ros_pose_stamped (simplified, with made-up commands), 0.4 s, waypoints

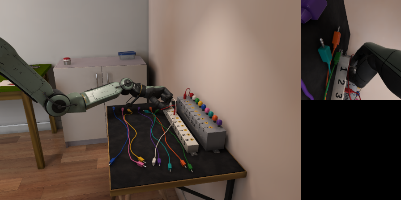R 829 164 42, 62 -61 -49, 74 66 12, 0, tips 20 42 128, 24 68 131, 8 53 81, -13 49 72. Base. Camera 443 -872 529, 24 90 -38, 97 -25 0
pose: {position: {x: 0.8291, y: 0.1641, z: 0.0422}, orientation: {x: 0.382, y: 0.776, z: -0.158, w: 0.477}}
gripper: {position: 0.0000}
thumb: {thumb_x: 0.0203, thumb_y: 0.0422, thumb_z: 0.1284}
index: {index_x: 0.0244, index_y: 0.0676, index_z: 0.1310}
middle: {middle_x: 0.0080, middle_y: 0.0529, middle_z: 0.0812}
ring: {ring_x: -0.0134, ring_y: 0.0495, ring_z: 0.0719}
base: {forward: 0.0000, left: 0.0000, turn_left: 0.000}

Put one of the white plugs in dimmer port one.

pose: {position: {x: 0.8328, y: 0.1610, z: 0.0572}, orientation: {x: 0.371, y: 0.781, z: -0.176, w: 0.471}}
gripper: {position: 0.0062}
thumb: {thumb_x: 0.0223, thumb_y: 0.0382, thumb_z: 0.1284}
index: {index_x: 0.0234, index_y: 0.0746, index_z: 0.1300}
middle: {middle_x: 0.0080, middle_y: 0.0525, middle_z: 0.0892}
ring: {ring_x: -0.0135, ring_y: 0.0481, ring_z: 0.0802}
